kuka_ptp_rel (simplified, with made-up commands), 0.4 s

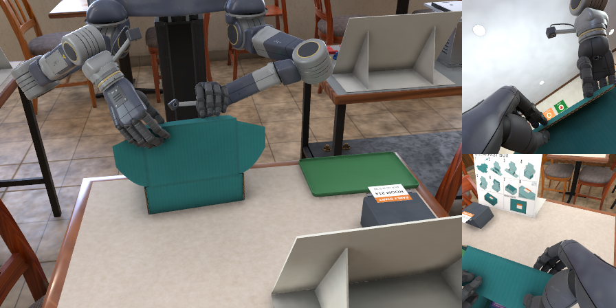R joints 29 89 -62 70 90 -78 46, 589 -48 966, -28 54 -79, 96 15 -24, 41, tips 17 16 125, 21 70 125, 4 73 125, -12 73 122, -28 71 109. L joints 25 85 -118 114 -40 -101 111, 533 52 963, 98 -4 -22, -22 1 -98, 8, tips 15 -32 125, 21 -54 127, 3 -57 123, -14 -56 122, -28 -52 109. Torso joints 410. Base. Camera 1527 29 1428, -86 7 -50, 10 99 -4

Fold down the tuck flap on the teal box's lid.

R: PTP_REL {A1 0.05, A2 -0.03, A3 0.00, A4 0.08, A5 -0.01, A6 0.00, A7 0.02}
R: GRIP(23.1)
R: SET_thumb({thumb_x -0.1, thumb_y 3.1, thumb_z -0.2})
R: SET_index({index_x 0.0, index_y -2.4, index_z 0.0})
R: SET_middle({middle_x 0.0, middle_y -1.8, middle_z -0.1})
L: GRIP(37.3)
L: SET_thumb({thumb_x 0.0, thumb_y 8.0, thumb_z 0.0})
L: SET_index({index_x -0.1, index_y -11.5, index_z -0.8})
L: SET_middle({middle_x -0.1, middle_y -9.5, middle_z 1.6})
L: SET_ring({ring_x 0.3, ring_y -9.8, ring_z -0.1})
L: SET_little({little_x -0.2, little_y -16.2, little_z -0.5})
